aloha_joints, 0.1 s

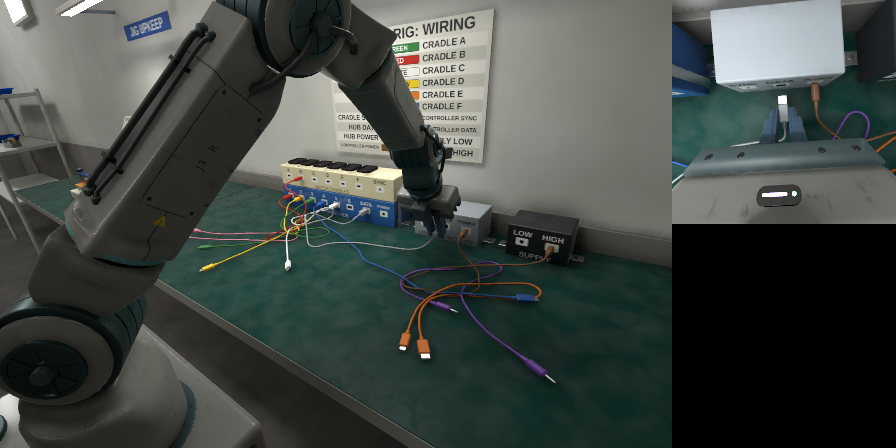R joints 38 39 35 98 -36 26 15, 673 -117 45, 44 0 -90, 2 -100 1, 13. Torso joints 460. Base. Camera 22 -413 382, 68 61 -40, 64 -77 -9
[0.664, 0.679, 0.616, 1.718, -0.635, 0.454, 0.259, 0.12, 0.460, 0.000, 0.000, 0.000]

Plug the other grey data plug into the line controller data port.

[0.658, 0.686, 0.615, 1.706, -0.635, 0.457, 0.257, 0.00, 0.460, 0.000, 0.000, 0.000]
